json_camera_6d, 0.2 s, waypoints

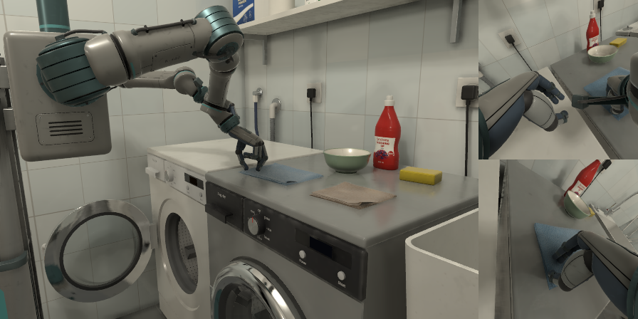R 41 22 1093, 4 98 20, 99 -1 -16, 23, tips 15 29 121, 24 67 123, 6 67 123, -9 31 78, -19 32 70. L -33 -109 1198, 27 96 -11, -88 20 -43, 23, tips 15 -29 122, 24 -66 123, 6 -67 123, -9 -31 78, -18 -32 70. Camera 1107, -2 -98 -20
{"right": {"position": [0.041, 0.022, 1.093], "rotation": [0.154, -0.207, 0.966, 0.987, -0.005, -0.158], "gripper": 0.023, "thumb": [0.015, 0.029, 0.121], "index": [0.024, 0.067, 0.123], "middle": [0.006, 0.067, 0.123], "ring": [-0.009, 0.031, 0.078], "little": [-0.019, 0.032, 0.070]}, "left": {"position": [-0.033, -0.109, 1.198], "rotation": [0.387, -0.214, -0.897, -0.882, 0.198, -0.428], "gripper": 0.023, "thumb": [0.015, -0.029, 0.122], "index": [0.024, -0.066, 0.123], "middle": [0.006, -0.067, 0.123], "ring": [-0.009, -0.031, 0.078], "little": [-0.018, -0.032, 0.070]}}

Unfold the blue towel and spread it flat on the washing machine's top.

{"right": {"position": [0.041, 0.029, 1.094], "rotation": [0.154, -0.208, 0.966, 0.987, -0.006, -0.158], "gripper": 0.023, "thumb": [0.015, 0.028, 0.121], "index": [0.024, 0.066, 0.123], "middle": [0.006, 0.067, 0.123], "ring": [-0.009, 0.031, 0.077], "little": [-0.017, 0.032, 0.070]}, "left": {"position": [-0.033, -0.109, 1.198], "rotation": [0.387, -0.214, -0.897, -0.882, 0.199, -0.428], "gripper": 0.023, "thumb": [0.015, -0.029, 0.122], "index": [0.024, -0.066, 0.123], "middle": [0.006, -0.067, 0.123], "ring": [-0.009, -0.031, 0.078], "little": [-0.018, -0.032, 0.070]}}
